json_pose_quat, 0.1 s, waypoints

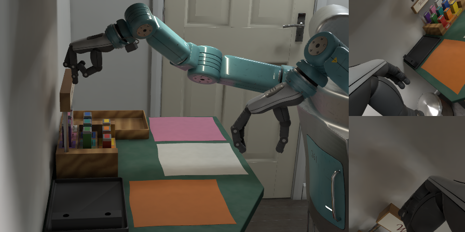R 788 -184 1071, 32 -6 -95, 93 -17 32, 0, tips 21 44 80, 18 44 123, 6 44 75. L 424 190 1028, 0 0 -100, -97 24 0, 60, tips 15 -10 124, 21 -84 126, 4 -85 125. Base. Camera 797 1111 1416, -19 -93 -32, -98 19 4
{"right": {"position": [0.788, -0.184, 1.071], "rotation": [0.128, 0.757, 0.632, 0.103], "gripper": 0.000, "thumb": [0.021, 0.044, 0.080], "index": [0.018, 0.044, 0.123], "middle": [0.006, 0.044, 0.075]}, "left": {"position": [0.424, 0.190, 1.028], "rotation": [0.002, -0.618, 0.787, 0.001], "gripper": 0.060, "thumb": [0.015, -0.010, 0.124], "index": [0.021, -0.084, 0.126], "middle": [0.004, -0.085, 0.125]}, "base": [0.000, 0.000, 0.000]}

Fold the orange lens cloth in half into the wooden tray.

{"right": {"position": [0.768, -0.174, 1.073], "rotation": [0.118, 0.729, 0.667, 0.099], "thumb": [0.022, 0.045, 0.081], "index": [0.018, 0.046, 0.124]}, "left": {"position": [0.427, 0.176, 1.020], "rotation": [0.001, -0.576, 0.817, 0.001], "gripper": 0.052, "thumb": [0.015, -0.013, 0.124], "index": [0.021, -0.080, 0.126], "middle": [0.004, -0.082, 0.125]}, "base": [0.000, 0.000, 0.001]}
